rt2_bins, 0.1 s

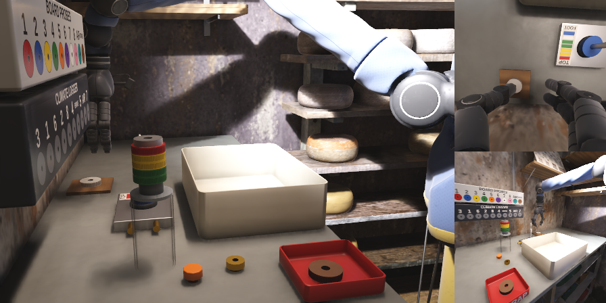R 473 -914 999, 2 -1 -100, 73 68 1, 54, tips 0 -39 177, 15 38 179, -15 37 178. Base. Camera 1162 -108 1222, -82 -52 -24, -53 85 -1

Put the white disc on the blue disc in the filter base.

0 126 116 116 129 130 128 163 128 128 128 128 128 128 128 128 128 128 128 128
